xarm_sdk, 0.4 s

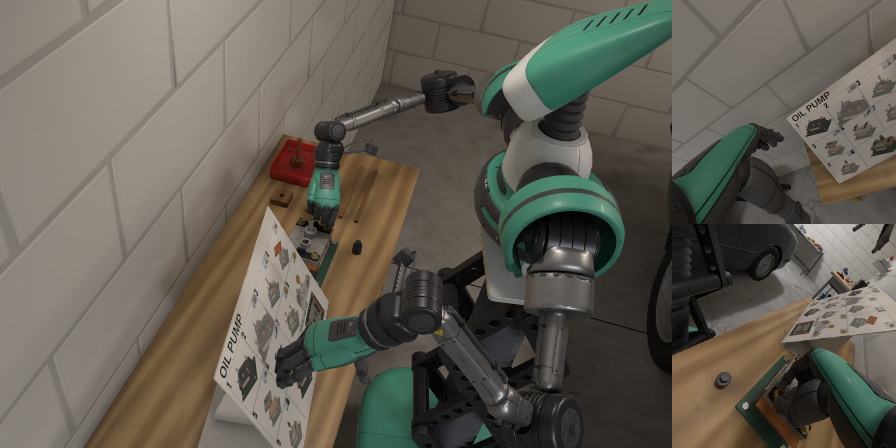R 404 -135 90, 0 0 -100, -9 100 0, 1, tips 14 36 123, 17 59 125, 7 45 63, -10 43 56, -22 42 51. L 372 465 342, 0 0 -100, -100 0 0, 96, tips 15 12 123, 21 -106 124, 4 -106 125, -13 -107 122, -28 -104 102. Base. Camera 390 1023 1132, 0 -74 -67, -99 -9 11
right.set_servo_cartesian([404.0, -134.9, 90.5, -180.0, -0.2, -175.0])
right.set_gripper_position(8)
right.move_thumb(13.6, 35.8, 123.5)
right.move_index(17.3, 58.6, 124.7)
right.move_middle(6.8, 44.8, 62.6)
right.move_ring(-10.2, 42.7, 56.0)
right.move_little(-22.1, 42.1, 51.0)
left.set_servo_cartesian([372.3, 465.4, 342.1, -179.9, 0.0, -90.0])
left.set_gripper_position(850)
left.move_thumb(15.0, 12.0, 123.1)
left.move_index(21.1, -105.6, 124.2)
left.move_middle(4.0, -106.2, 125.3)
left.move_ring(-12.6, -106.9, 121.5)
left.move_little(-28.1, -104.4, 102.2)
base.move(0.0, 0.0, 0.0)

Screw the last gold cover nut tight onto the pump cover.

right.set_servo_cartesian([403.6, -134.7, 88.3, -180.1, -0.4, -165.8])
right.set_gripper_position(46)
right.move_thumb(14.1, 32.0, 123.7)
right.move_index(17.2, 60.0, 124.9)
right.move_middle(6.7, 44.8, 62.6)
right.move_ring(-10.3, 43.0, 56.0)
right.move_little(-21.7, 42.2, 51.0)
left.set_servo_cartesian([373.0, 465.5, 341.9, -179.9, 0.0, -90.0])
base.move(-0.1, -0.1, 0.0)
